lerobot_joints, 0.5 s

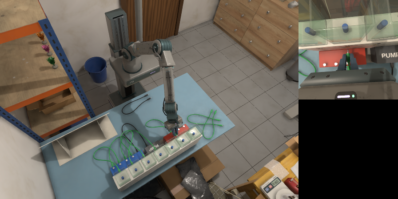R joints -16 47 -30 90 48 30 -40, 722 -37 117, 42 1 -91, 1 -100 0, 11. Torso joints 509. Base. Camera 1020 -444 1266, -45 29 -84, 52 85 2
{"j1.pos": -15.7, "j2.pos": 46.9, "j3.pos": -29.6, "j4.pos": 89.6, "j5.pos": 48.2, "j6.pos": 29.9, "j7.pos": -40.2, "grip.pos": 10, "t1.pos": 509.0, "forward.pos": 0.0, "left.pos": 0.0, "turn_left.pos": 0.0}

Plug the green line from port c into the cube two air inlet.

{"j1.pos": -15.2, "j2.pos": 50.0, "j3.pos": -30.3, "j4.pos": 84.0, "j5.pos": 47.3, "j6.pos": 32.5, "j7.pos": -37.5, "grip.pos": 0, "t1.pos": 509.1, "forward.pos": 0.0, "left.pos": 0.0, "turn_left.pos": 0.0}
